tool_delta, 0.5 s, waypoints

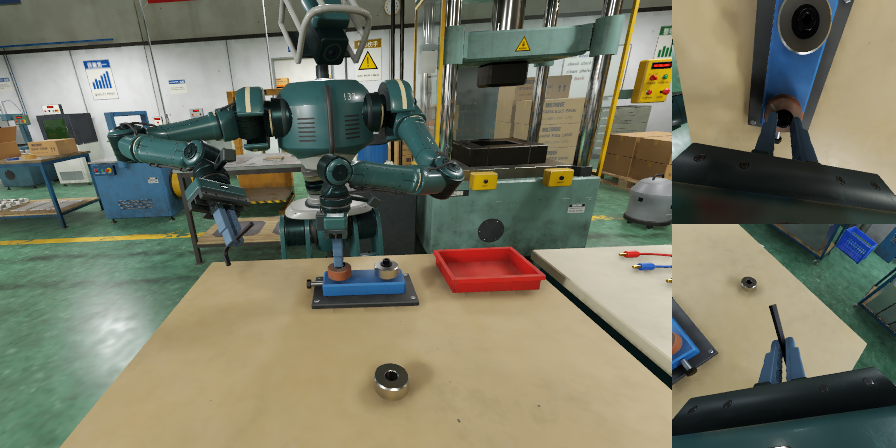R -203 227 568, 40 65 -65, -55 -40 -73, 7. L -12 341 695, -1 100 0, -5 0 -100, 20. Base. Camera 434, -2 34 94, 100 5 0

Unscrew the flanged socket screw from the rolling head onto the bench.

R500500500500500500493 L500500500500500511504 B500500500
